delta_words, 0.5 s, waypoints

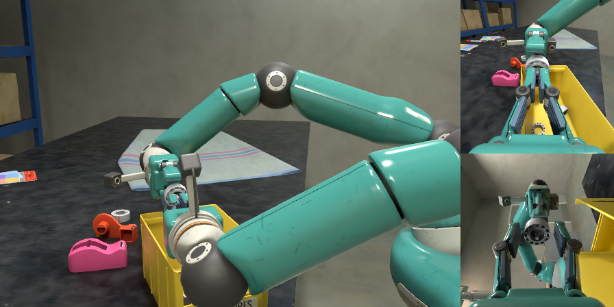R -92 233 700, 25 0 -97, 0 100 0, 49. L -78 237 666, -27 0 96, 96 0 27, 4. Camera 444, 0 23 97, 100 0 0

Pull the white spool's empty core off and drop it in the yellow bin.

R right 0 tipaway 0 close 20 L right 0 close 4
